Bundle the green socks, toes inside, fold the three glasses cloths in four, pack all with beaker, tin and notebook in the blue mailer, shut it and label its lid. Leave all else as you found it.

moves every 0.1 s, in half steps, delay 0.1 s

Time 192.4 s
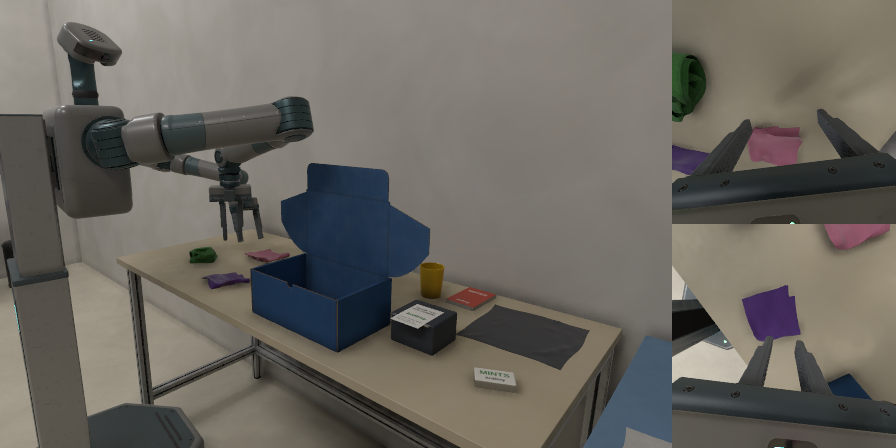C513 R417594600500600500599500515037e472498541 L413620695522594473553512584108e315538722

hold
hold
hold
L501498496
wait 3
L505498497506504503490
L513500494509508505467
L524502487517514509500e565484485
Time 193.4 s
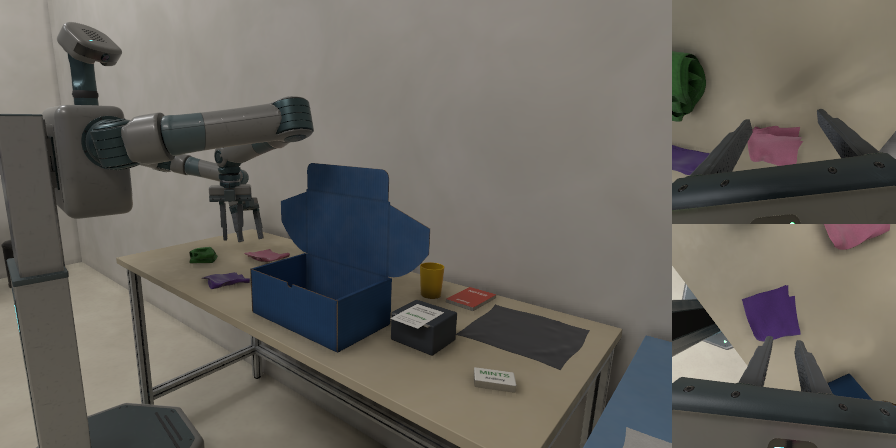C513 R417594600500600500599500515037e472498541 L414620694520594474554511584091e318538722

L535504483521518511474
L539504481524522514500
L541504482526524514479
L535506483526524514500
L531510484524522514496
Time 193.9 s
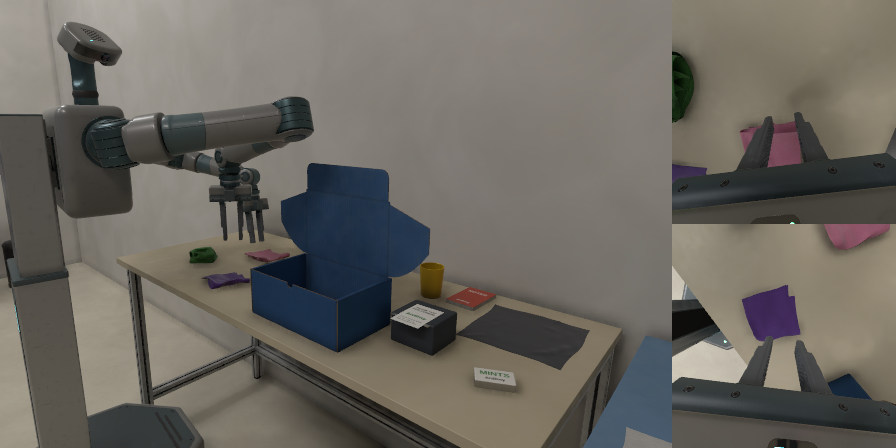C513 R417594600500600500599500515037e472498542 L422622691508599488566504575029e337534716

L522526485519520511500
L516538486513516508500
L510538489509512505500
L507530493506508503500
hold
